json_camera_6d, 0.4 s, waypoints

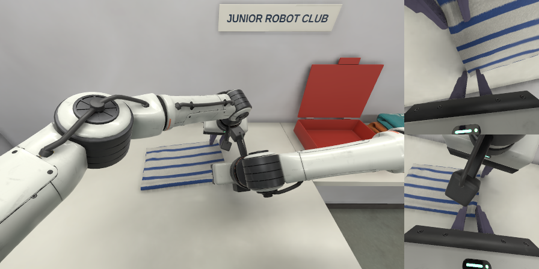R 69 119 558, -14 21 97, 99 -7 16, 27. L 54 27 667, -11 38 92, -99 -6 -9, 27. Base. Head 0 40. Camera 1248, 0 -76 -64
{"right": {"position": [0.069, 0.119, 0.558], "rotation": [-0.097, -0.975, 0.199, 0.985, -0.066, 0.160], "gripper": 0.027}, "left": {"position": [0.054, 0.027, 0.667], "rotation": [-0.021, 0.923, -0.384, -0.994, -0.061, -0.093], "gripper": 0.027}, "base": [0.000, 0.000, 0.000], "head": [-0.001, 0.701]}

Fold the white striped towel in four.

{"right": {"position": [0.070, 0.121, 0.559], "rotation": [-0.103, -0.974, 0.202, 0.985, -0.072, 0.155], "gripper": 0.022}, "left": {"position": [0.052, 0.028, 0.668], "rotation": [-0.018, 0.921, -0.389, -0.993, -0.064, -0.104], "gripper": 0.022}, "base": [0.000, 0.000, 0.000], "head": [-0.002, 0.701]}
